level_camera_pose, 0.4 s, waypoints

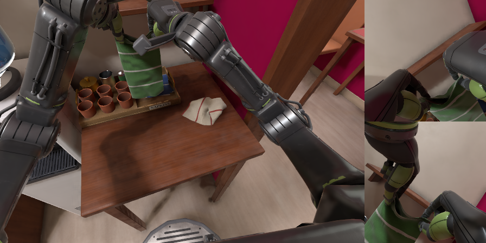R -79 221 483, -34 73 59, -32 -68 66, 0, tips 15 40 123, 17 54 124, 7 45 63, -10 43 56, -22 42 51. L -162 221 456, -1 93 36, 25 35 -90, 0, tips 13 -39 123, 17 -52 124, 7 -45 63, -10 -43 56, -22 -42 51. Base. Head -8 52. Camera 535, 0 79 61, 100 0 0
R480555371466573559468432566000t500500500i500500500m500500500r500500500l500500500 L459555364499593536525535410000t500500500i500500500m500500500r500500500l500500500 B500500500 E500500

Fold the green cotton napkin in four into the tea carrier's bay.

R485556378466572560468431565000t501511496i502490496m500499500l501500500 L464556372499593537525536410000t503489496i501510496m500500501l501501501
